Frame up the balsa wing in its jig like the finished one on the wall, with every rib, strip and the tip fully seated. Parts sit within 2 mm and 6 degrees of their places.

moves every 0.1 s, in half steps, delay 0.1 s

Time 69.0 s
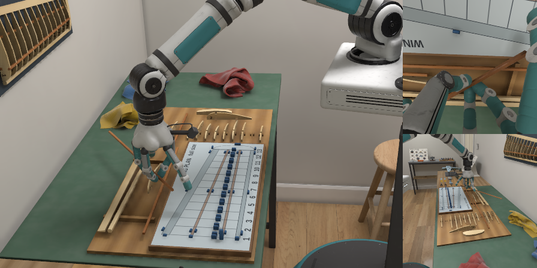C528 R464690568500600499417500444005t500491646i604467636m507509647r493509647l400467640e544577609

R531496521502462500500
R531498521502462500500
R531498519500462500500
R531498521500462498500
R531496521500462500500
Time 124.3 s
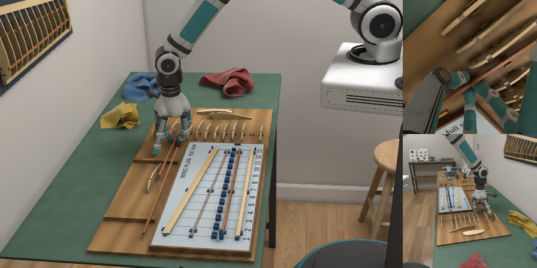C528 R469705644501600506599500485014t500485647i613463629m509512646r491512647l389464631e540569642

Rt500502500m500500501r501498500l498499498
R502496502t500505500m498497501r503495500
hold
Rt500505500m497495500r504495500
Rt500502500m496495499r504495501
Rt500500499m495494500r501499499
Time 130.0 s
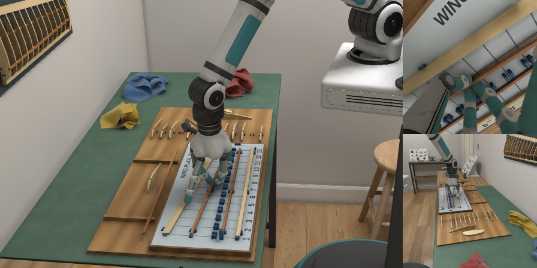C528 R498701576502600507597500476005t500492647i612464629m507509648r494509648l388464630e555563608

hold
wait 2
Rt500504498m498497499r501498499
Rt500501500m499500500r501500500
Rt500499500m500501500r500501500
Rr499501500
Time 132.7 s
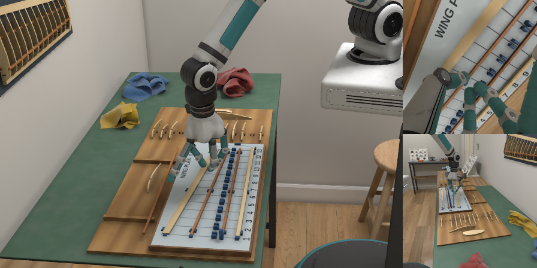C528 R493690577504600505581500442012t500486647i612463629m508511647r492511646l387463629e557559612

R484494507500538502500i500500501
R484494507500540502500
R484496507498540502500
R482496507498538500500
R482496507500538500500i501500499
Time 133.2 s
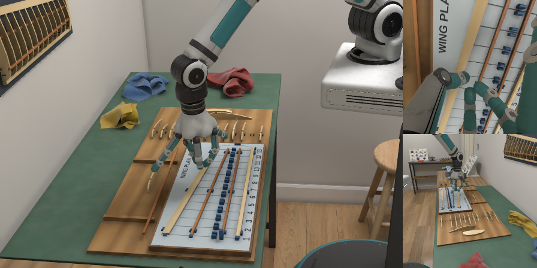C528 R488689579505600503555500416012t500486647i612463630m508511647r492511646l387463629e555561614

R482496507500538502500
R482496507500538502500
R482498507500540502500
R484498507500540502500i502499498
R482496507498538502500
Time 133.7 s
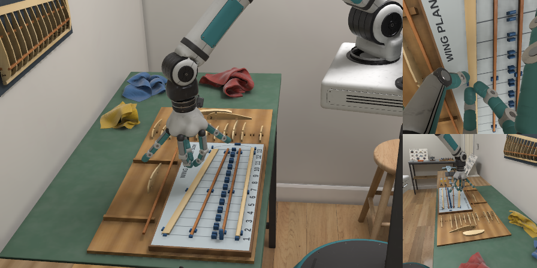C528 R483689580505600502521500402012t500486647i611464631m508511647r492511646l387463629e552563615

R482496507498538500500
R482498507500538500500i501500499
R482498507500538502500
R484498507500538502500
R484498507500540502500
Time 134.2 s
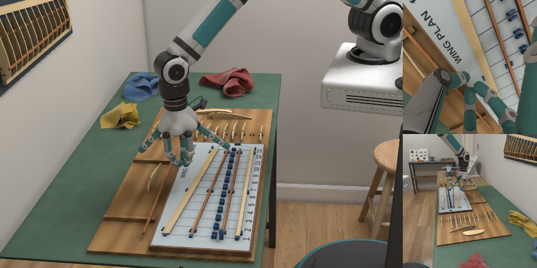C528 R478689582504600499486500401012t500486647i612464630m508511647r492511646l387463629e550565616

R484498505500540502500i502499498
R482498507500538502500
R482498507500538500500
R482498507500538500500i501500499
R484498507502538502500
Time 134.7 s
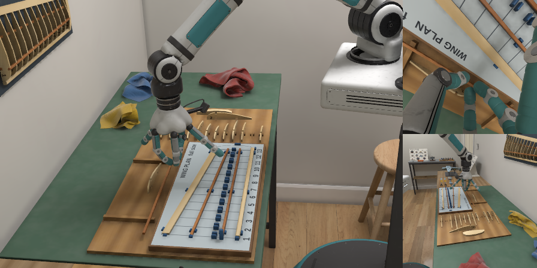C528 R472689583503600498451500413012t500486647i613463629m508511647r492511646l387463629e547567617

R482496507502538502500
R482498507500540502500
R482500507500540502500
R484500505500538500500i502499498
R484498507500538500500
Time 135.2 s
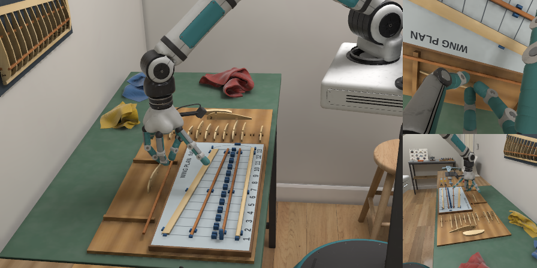C528 R467689584502600498423500436012t500486647i611464631m508511647r492511646l387463629e545570617

R482498507500538502500
R484500507502538502500i501500499
R484502507502540500500
R482502507500540500500
R482502507500538502500
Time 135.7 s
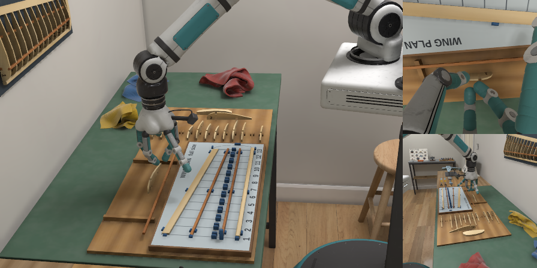C528 R462690586501600499405501468012t500486647i612464630m508511647r492511646l387463629e543573618

R484504507502538502500
R486504505502538500500i502499498
R488508505500538500500
R490514504500538500500
R494522504500528502500i501500499
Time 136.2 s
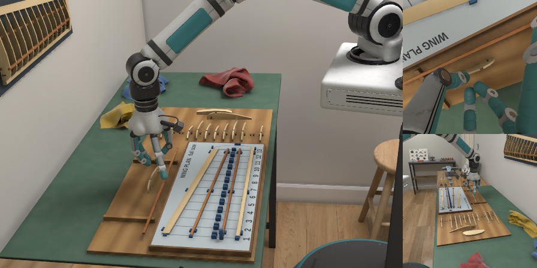C528 R457692587501600499400501504012t500486647i613463629m508511647r492511646l387463629e540578618

R498528502500516502500
R502520502500508500500
hold
hold
Ri502499498
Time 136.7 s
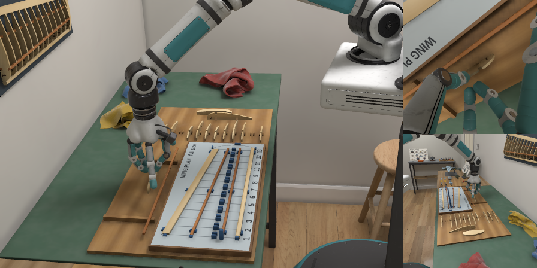C528 R457697587500600500401500515012t500486647i611464631m508511647r492511646l387463629e538580617

R502500502
R502512500
R502524500i500500499
R504526500
R502518500
R502508502i503499497
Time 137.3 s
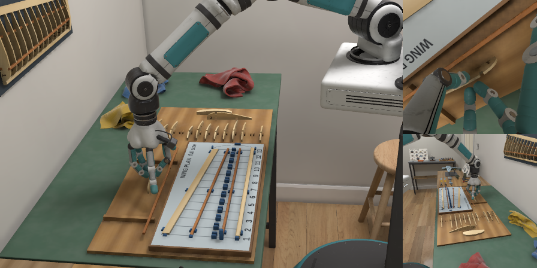C528 R457701587500600500401500515012t500486647i610464632m508511647r492511646l387463629e537583617

Ri504499496
Ri504499496
Ri504499496
Rt500502500i503499497m499499500r501499500
Rt500505500m497496500r502496500
Rt500505500
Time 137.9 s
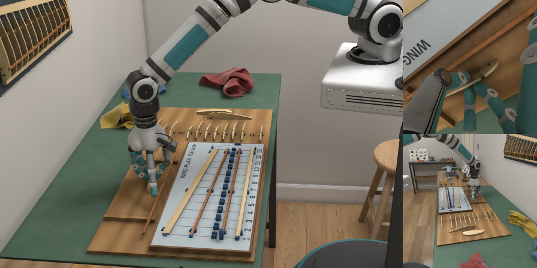C528 R456702587500600500401500515009t500488647i610464632m507510647r492511646l387463629e537584617

Rt500505500m497495500r503496500
Rt500505500m496494502r504496500
Rt500501499m497496501r503498500
Rt500504497i502499498m497496496r503497497
Rt500507495i499500500m495494492r505495495l503501503
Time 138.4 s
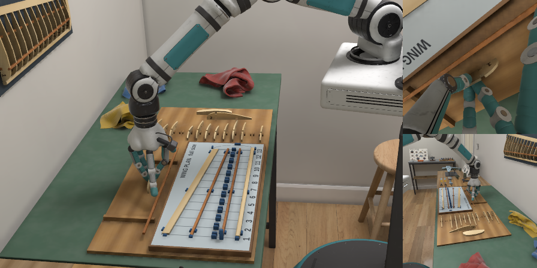C528 R456702587500600500401500515004t500490647i610464632m506507650r493508648l387463629e537584617

R504496500t500510494i496501503m494493492r506494494l507502506
R504486500i494502505l507502506
R502472500i495502504r505494495l507502506
R502454500500496500500i497501502l506502505
R506442496500492500500r505493496l506502505
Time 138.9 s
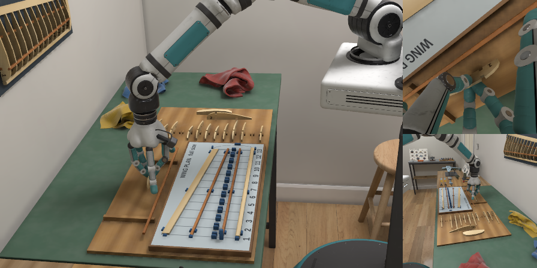C528 R456697587500600500401500514002t500492646i600468640m506507647r494508646l395466636e538581617

R519448477500480500500
R530466457500468500500i502499499
R535480444500462500500
R537488442500460500500
R539494442500460500500
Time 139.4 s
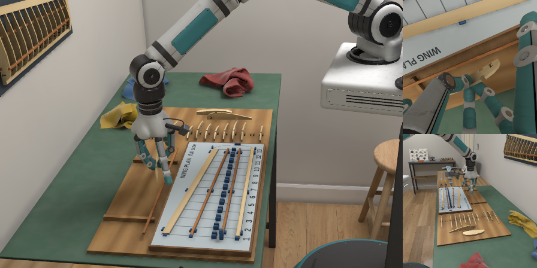C528 R463689576500600500401500486002t500492646i599468640m506507647r494507647l400467640e544575613

R537496442500462500500
R537498442500462500500
R537498442500462500500i499500500
R539498442500462500500
R539498442498460500500i498501501
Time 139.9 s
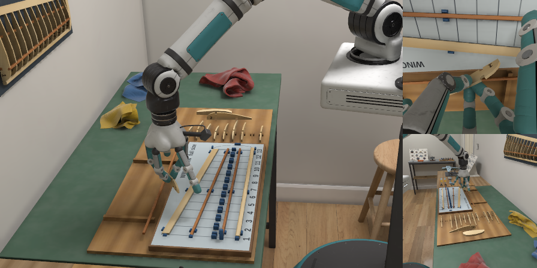C528 R473689560500600500412500452002t500492646i599468640m506507647r494507647l400467640e548574605

R537498442498460500500i496502503
R537496442500462500500i495502503r506493495
R537496442500462500500
R537498442500462500500i499500500
R537498442500462500500i499500500
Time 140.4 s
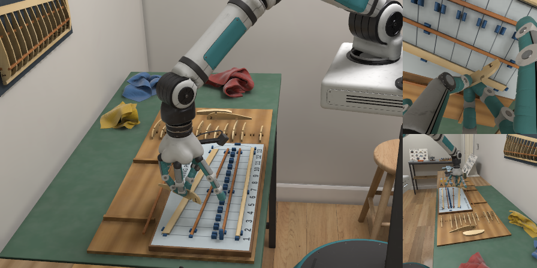C528 R482689544500600500435500424002t500492646i594470643m506507647r494508647l400467640e553575598

R539498442498462500500i498501501
R539498442498462500500
R537500442500462500500t500508496i496501502
R537504442500460500500
R535510444500462500500
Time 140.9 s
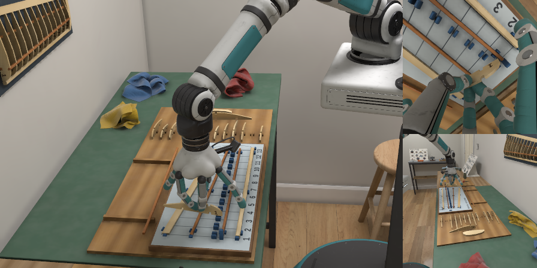C528 R492690528500600500467500406002t500492646i591471645m506507647r494508647l400467640e557578590

R530520457498468500500
R521528473498474500500
R511518487
R504506498500496500500
hold
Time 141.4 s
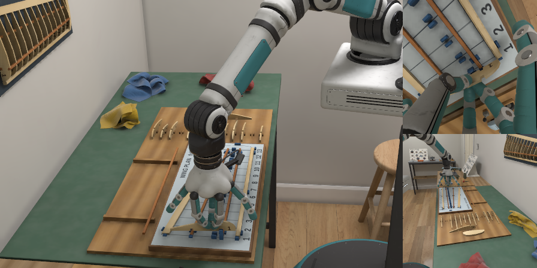C528 R496695521500600500485500401002t500492647i590471645m506507647r494508647l400467640e558582586

hold
hold
hold
R504500500498500508500
R504506500495500514500
R504510500
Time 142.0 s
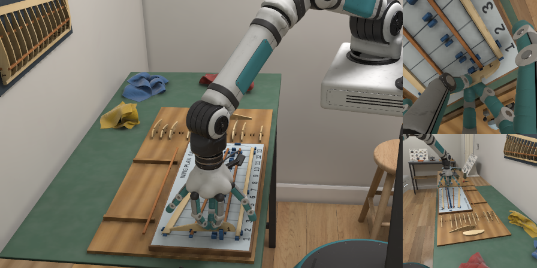C528 R496695521495600498485498401002t500492647i590471645m506507647r494508647l400467640e559580586

R502514502
R502512500500502502500
R502510500
hold
R502500502
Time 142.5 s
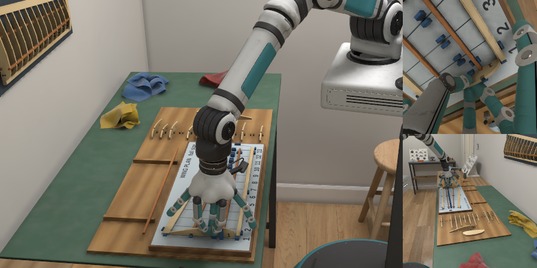C528 R496699521493600498484497401002t500492647i590471645m506507647r494508647l400467640e559581586

hold
hold
Rt500504498m497496498r503496498
Rt500499500m500499500r500499500
Rm500501500r500501500
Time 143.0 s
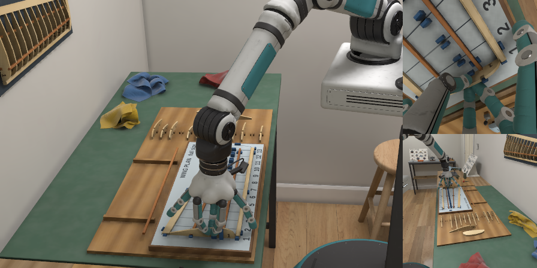C528 R496699521493600498484497401003t500492647i590471645m507508648r494508647l400467640e559581586

Rm500501499r500501499
Rt500500499m500501499r499501499
Rt500499499m501501499
Rt500496500m502503500r498503500
Rt500496500r499502500
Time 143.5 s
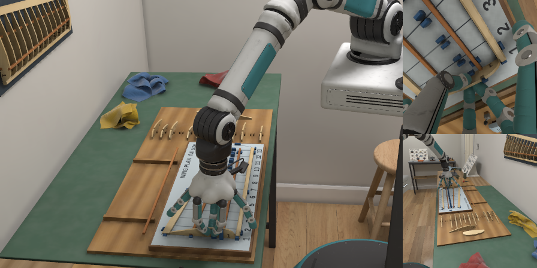C528 R496699521493600498484497401008t500489646i590471645m508510647r492509646l400467640e559581586

Ri505498497l497499498
Ri513496492m500501499l493498495
R502494502i516495490l494498495
R502488502l495499496
R502480502i511497492l496499497
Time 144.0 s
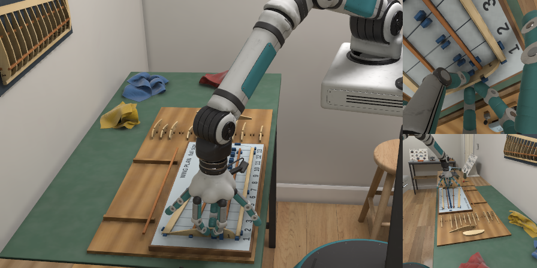C528 R496698521493600498484497401012t500486646i604466637m509511646r491511647l396466637e559580586

R502474502i508497493l495499496
R502476502i506498494
Rl496499497
Ri502499498m499500500l496498497
R502498500l496498496
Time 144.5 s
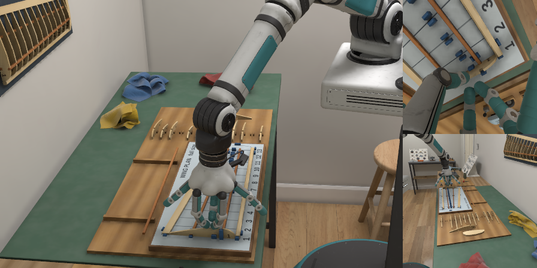C528 R496694521493600498484497401012t500486646i612464629m509512646r491511647l391465633e560578587

Rl496498496
R502490506500502500500l497499497
R501478514500510500500
R501472528500520500500
R504476550500528498500
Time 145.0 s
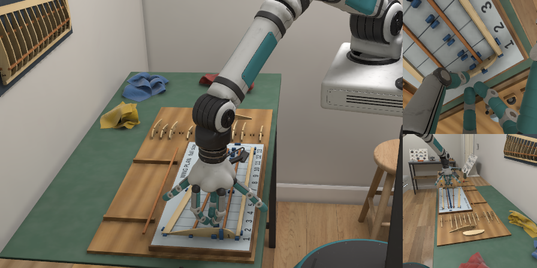C528 R496691523493600498477497403012t500486646i613463629m508512646r491511647l389464631e561575589

R503484566500534498500
R501490570500538500500
R503494570502538500500
R503496572502538498500
R503498572500538498500
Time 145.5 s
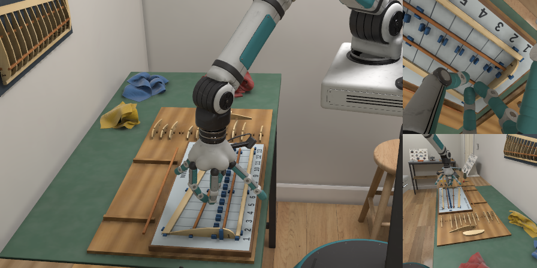C528 R497688541494600501446497416012t500486646i613463629m508512646r491511647l389464631e561566597

R503498572500538500500
R503498570500538500500
R505498570500538498500
R503498570500536498500
R503498572500536500500
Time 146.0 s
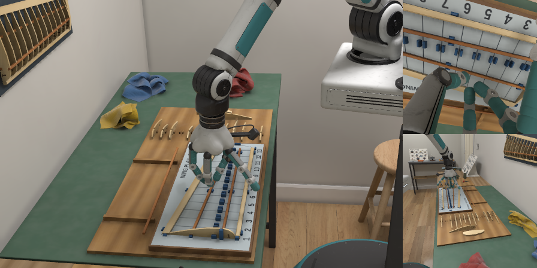C528 R497688560496600502420498440012t500486646i613463629m508512646r491511647l389464631e562559606

R503498572502538500500
R503498570502538500500
R503496570500538500500
R503498572500536498500
R503498572500536498500
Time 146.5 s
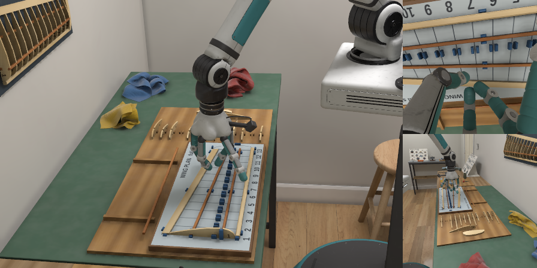C528 R497688579497600503404498471012t500486646i613463629m508512646r491511647l389464631e562554614

R505498570500538500500
R505498570500538500500
R503498570500538500500
R503498572500538500500
R503496572500536500500
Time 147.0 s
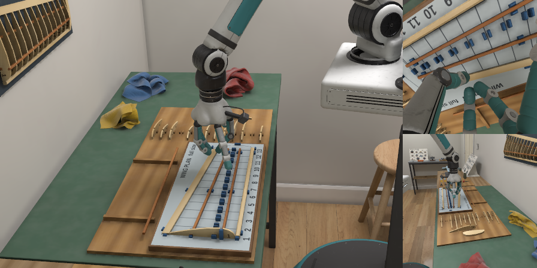C528 R498689596499600503400498503012t500486646i613463629m508512646r491511647l389464631e562551621

R503498572500536500500
R503498570500538500500
R503498570500538500500
R505498570500538500500
R505498572500538500500
